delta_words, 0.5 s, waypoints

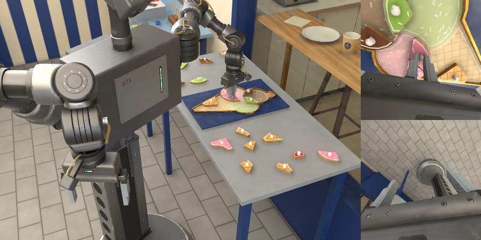R -199 660 584, 0 100 0, -100 0 7, 110. L 224 1060 1584, 0 100 0, -80 0 -60, 13. Base. Camera 1945, -2 61 80, 100 3 0

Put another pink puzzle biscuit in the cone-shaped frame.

R near 1 tipaway 0 L up 3 open 7 B500500499
